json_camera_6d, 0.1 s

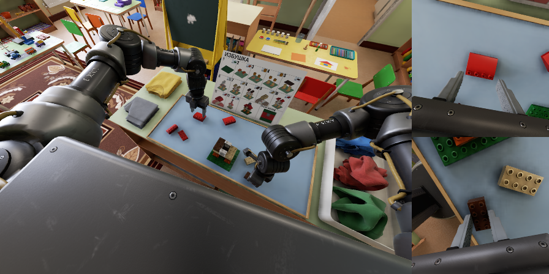R 212 181 614, 0 49 87, 63 -67 38, 31. L -43 -138 765, 0 50 87, 87 43 -24, 63. Base. Camera 670, 0 -49 -87
{"right": {"position": [0.212, 0.181, 0.614], "rotation": [-0.774, -0.548, 0.316, 0.633, -0.675, 0.380], "gripper": 0.031}, "left": {"position": [-0.043, -0.138, 0.765], "rotation": [0.493, -0.755, 0.433, 0.870, 0.428, -0.245], "gripper": 0.063}, "base": [0.000, 0.000, 0.000]}

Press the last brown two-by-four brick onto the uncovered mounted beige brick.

{"right": {"position": [0.211, 0.181, 0.615], "rotation": [-0.775, -0.548, 0.315, 0.632, -0.675, 0.379], "gripper": 0.026}, "left": {"position": [-0.043, -0.138, 0.765], "rotation": [0.493, -0.755, 0.433, 0.870, 0.428, -0.245], "gripper": 0.063}, "base": [0.000, 0.000, 0.000]}
